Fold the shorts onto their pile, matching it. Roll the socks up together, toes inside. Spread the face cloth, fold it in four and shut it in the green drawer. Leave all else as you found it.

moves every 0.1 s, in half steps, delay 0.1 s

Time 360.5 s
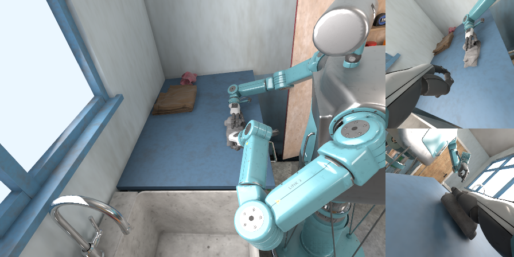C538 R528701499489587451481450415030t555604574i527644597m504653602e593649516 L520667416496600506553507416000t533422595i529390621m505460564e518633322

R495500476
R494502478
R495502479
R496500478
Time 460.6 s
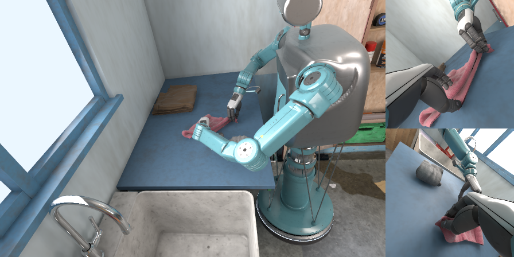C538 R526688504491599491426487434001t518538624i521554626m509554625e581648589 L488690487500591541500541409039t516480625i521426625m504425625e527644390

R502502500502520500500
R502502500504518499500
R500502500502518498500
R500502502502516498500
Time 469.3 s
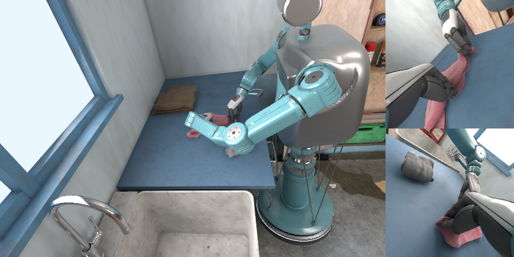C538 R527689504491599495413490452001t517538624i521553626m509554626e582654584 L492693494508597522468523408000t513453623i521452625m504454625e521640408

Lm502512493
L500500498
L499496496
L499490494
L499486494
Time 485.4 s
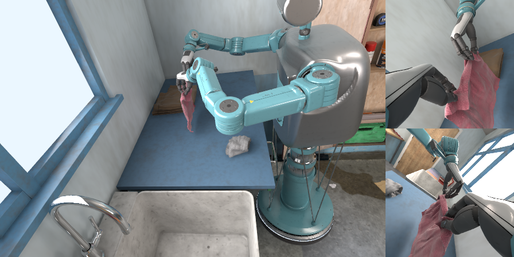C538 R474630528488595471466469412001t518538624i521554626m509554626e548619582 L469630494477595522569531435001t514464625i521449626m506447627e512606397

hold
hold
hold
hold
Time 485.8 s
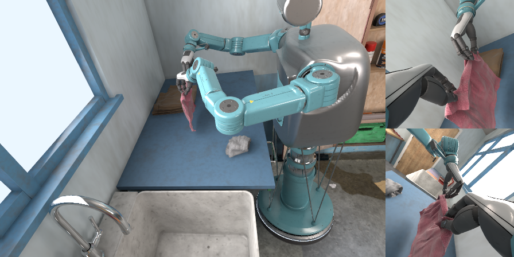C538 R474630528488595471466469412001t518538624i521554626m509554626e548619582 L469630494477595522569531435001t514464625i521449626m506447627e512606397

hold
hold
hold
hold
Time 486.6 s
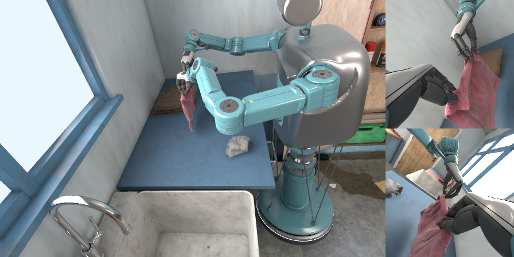C538 R474630528488595471466469412001t518538624i521554626m509554626e548619582 L469630494477595522569531435001t514464625i521449626m506447627e512606397

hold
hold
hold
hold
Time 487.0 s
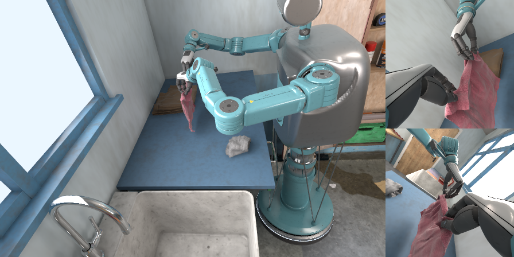C538 R474630528488595471466469412001t518538624i521554626m509554626e548619582 L469630494477595522569531435001t514464625i521449626m506447627e512606397

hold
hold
R497516505 L495514497
R491530506 L491528497
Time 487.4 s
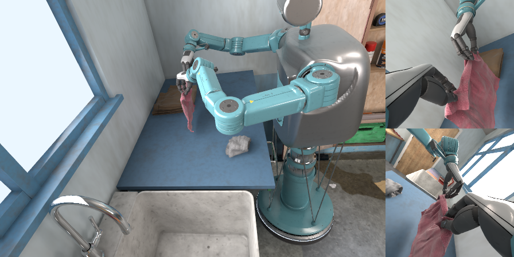C538 R474630528488595471466469412001t518538624i521554626m509554626e548619582 L469630494477595522569531435001t514464625i521449626m506447627e512606397

R491538506 L491536497
R497538505 L497538496
R505538503 L506538497498502498500
R514540501504500497500 L513538496
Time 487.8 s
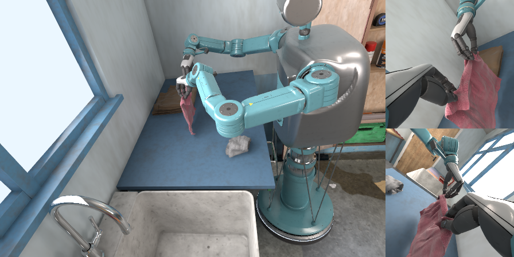C538 R473636528488595471465468412001t518538624i521554626m509554626e548622581 L468636494477595522569531435001t514464625i521449626m506447627e513609397

R521538502 L522536496498500498500
R529534501504502497500 L528534495495500497500
R535528500506502497500 L533528494
R538524499 L539524493495500497500
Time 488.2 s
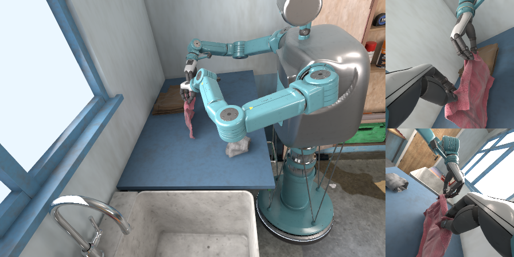C538 R477643528489595472465470411001t518538624i521554626m509554626e552626584 L472643493479595521569530434001t514464625i521449626m506447627e513613396

R542524498 L543522492
R547522500506502497500 L546522494495502497500e503506491
R547522500e535500526 L546524494495504497500e503504491
R546524498506500497500 L545524492495504497500
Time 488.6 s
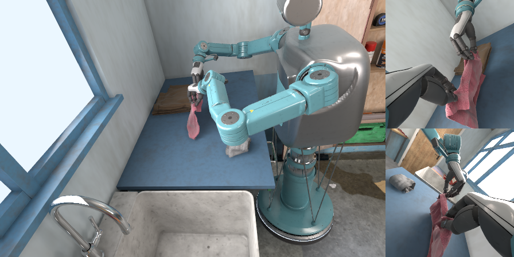C538 R486647527490596474465472411001t518538624i521554626m509554626e558629588 L481647493480596519570528434001t514464625i521449626m506447627e514615394

R546526498506500497500 L545526492495506495500
R544528498 L546528494495508495500
R545530500506502499500 L544528494495510497500
R545530500506502497500 L544530494495510497500
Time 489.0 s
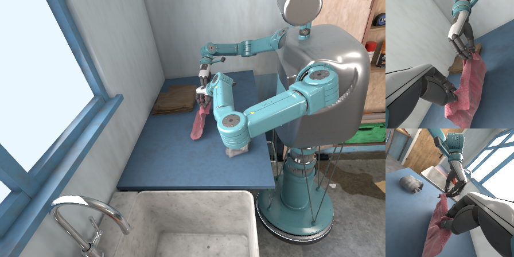C538 R495652526491597477465475410001t518538624i521554626m509554626e566629593 L491652492483597518568525431001t514464625i521449626m506447627e515618393

R545530500506500497500 L543530492493510495500
R542530498506500497500 L543530492493510495500
R541532501506502497500 L542532495495510497500
R539532501506502497500 L542534495495508497500
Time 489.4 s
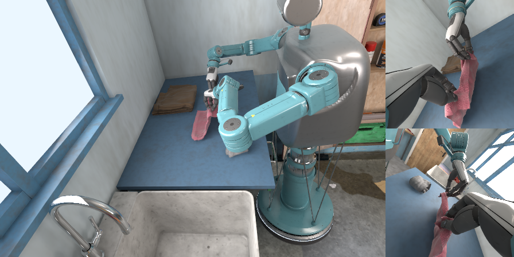C538 R505657525492598480465478409001t518538624i521554626m509555626e572630596 L500657491486598516564521426001t514464625i521449626m506447627e516621392

R538534499508500497500 L539534493493508495500e504508497
R538534499508500499500 L537534493493510495500
R536534500506502499500 L535534494493510497500
R535534500506502497500 L535536494493508497500
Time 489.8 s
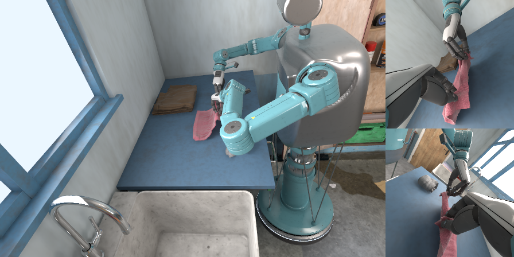C538 R513664525494598483465482408001t518538624i521554626m509555626e578630598 L508664490489598514560518422001t514464625i521449626m506447627e517623391

R534534498506500497500 L534534496495508495500
R532532498506500497500 L532532496495508495500
R530530497506500497500 L530530497495508497500
R528530497 L528528497496506499500
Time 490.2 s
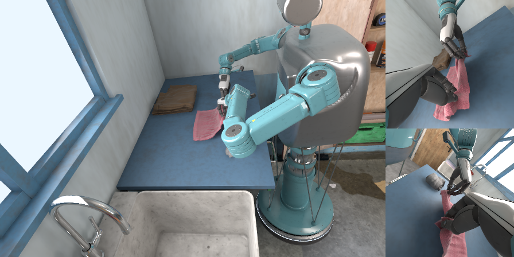C538 R520671524495599487464486408001t518538624i521554626m509554626e583630600 L515671489493599511556514418001t514464625i521449626m506447627e518627391

R526528497504500499500 L526528497496506499500
R524528498506500497500 L524528498495506497500
R522526498 L522526498495506497500
R520524498504502499500 L518524497496506499500
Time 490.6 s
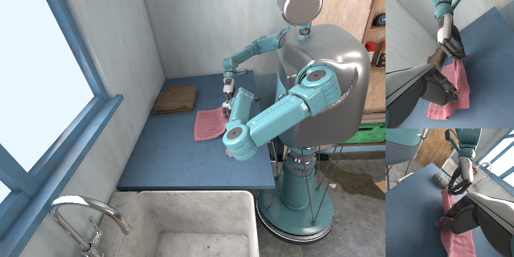C538 R525677524497599490464489407001t518538624i521554626m509554626e585630600 L521677489494599509552511416001t514464625i521449626m506447627e519631392

R512516500 L512516498
hold
hold
hold
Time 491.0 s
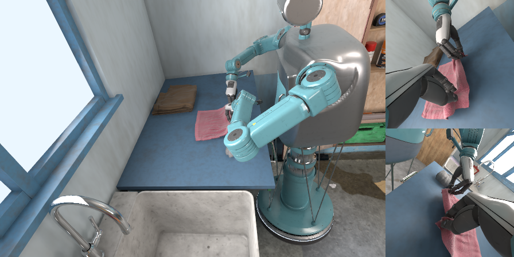C538 R528680523497600492463491407001t518538624i521554626m509554626e587630601 L523680489495600508551509414001t514464625i521449626m506447627e520633392

R504510501 L504510497500502498500e498496498
R506520501502500500500 L506520497498504498500
R506526501 L506526497498506498500
R506526501502500498500 L506526497498506498500
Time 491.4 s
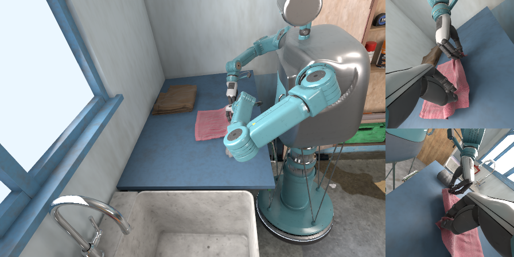C538 R529682523497600492463491407001t518538624i521554626m509554626e587631600 L524682488496600507549508413001t514464625i521449626m506447627e520632392

R504526501504500497500 L504526497498506498500
R502524502 L504524497498506500500
R502524502 L502524498498504500500
R502522502502500500500 L502522498498502498500
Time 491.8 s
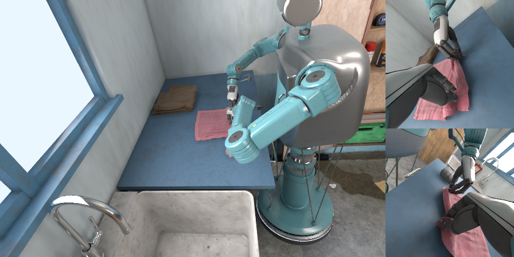C538 R529688524498600493464493407001t518538624i521554626m509554626e587633600 L525688488497600507546507411001t514464625i521449626m506447627e521635392

R500518502 L502520498498502498500
R500516502 L500516498
R500514502502502500500 L500514498498502500500
R500510502 L502510498498504498500
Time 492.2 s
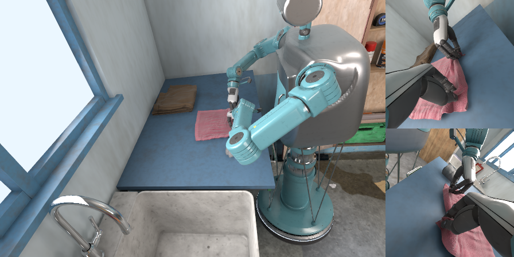C538 R530691524498600494464494407001t518538624i521554626m509554626e588635599 L525691488497600506545506411001t514464625i521449626m506447626e522636392

R500506502502500500500 L502506498
L500504498
L500504498498500500500
hold
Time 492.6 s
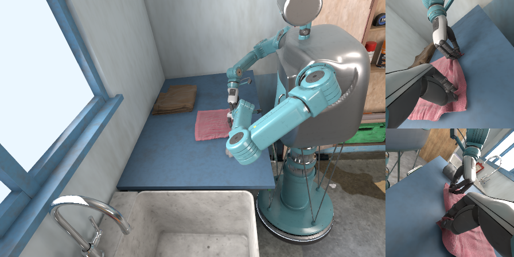C538 R530692523498600494464494407001t518538624i521554626m509554626e588635599 L525692488498600505544506411001t514464625i521449626m506447626e522636392

hold
R501506508496500503500t503538479 L503504491505500503500t506458477i497527485m499517491
R504506511492500503500t501524488i498485492m495494495 L506506487509500504500t504470486i498516492m499507494
R504506513494502503500t498496498i500510500m495512499 L506506487t502497497i500494499m498490499
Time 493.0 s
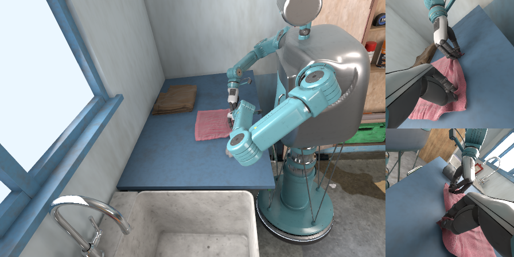C538 R530692524497600492464492407001t518538624i521554626m509554626e588635599 L525692488496600508545509411001t514464625i521449626m505447626e522637391

R502506512t498476501i501522501m496525501 L504506489t501517499i500478499m499478499
R501504508502500498500t499471501i502525500m499521500 L503504491496502499500t501522500i499478500m499479500
R503500506504500497500t499470501i502522499m499521499 L503502493t501525500i499476498m500483499
R503504506506500497500t499476499i500510499m500508499 L503504495495500497500t500520500i500489500m500493500
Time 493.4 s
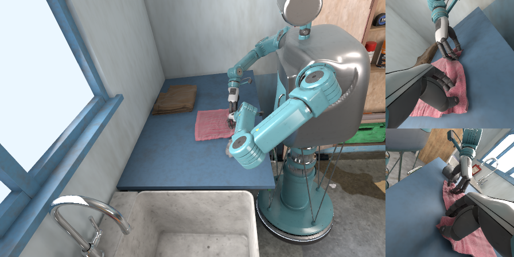C538 R530692526497600491464491407040t515521624i521575626m504576626e590633600 L526692486496600508544509411033t515476624i521429626m504427625e524638388

R503504506t500483498 L503504493t500514499i500497500m500498500
R503504506502500500500t500488498m500499500 L501504494496500499500i500502501
R503504506502500500500t500497500i500498500 L503504493t500501500i500501500
R503502506t501519500i500489498m499495499 L503504493498500498500t500486500i500506499m500503499
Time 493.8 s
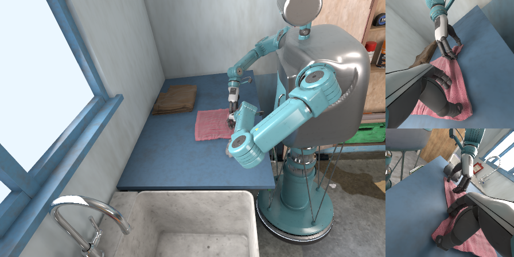C538 R531692527498600494464494407062t515505623i521582626m505582625e590633600 L526692484497600506544506411050t516488623i521422626m504423625e523637388

R503502506502500500500t503535496i500480496m500490498 L503504493t501471496i500514497m500508498
R503502506t504542491i499476494m500487497 L503502493t503461490i499523495m500512497
R503502506502500498500t503529492i499482496m500488498 L503502495498500500500t503470491m500510498
R503500506t501511498i500491499m500490499 L503500495t501488496i500509498m500507499
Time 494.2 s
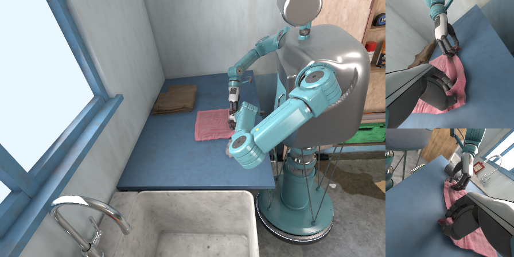C538 R532693528498600495464495407011t517540619i520560621m505571623e591632601 L527693483498600505544505411007t517457618i520438622m504432623e523637388

R501500506t499496503i500499502m500494501 L503500495t499502502i500502501m500503501
R501500506t498493504i501501502 L501500496500500498500t499506503i501500501m500501501
R501500506t498493503m500496500 Lt499507504i500500501m500500502
R503500506502500500500t499494502i500501501m500496500 Lt499507503m500500501
